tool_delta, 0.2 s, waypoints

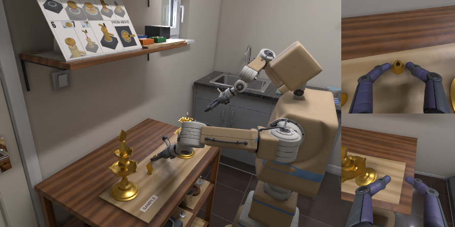R 244 522 1283, -66 71 25, 35 0 94, 33, tips 0 -25 146, 0 24 146. L -47 722 1056, -61 62 49, 62 0 78, 34, tips 0 26 146, 0 -25 147. Base. Camera 1550, 2 40 92, 100 -4 0

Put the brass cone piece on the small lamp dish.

R500500500t500500499i500500500 L500500500500500500493t500496500i500505500 B500500500
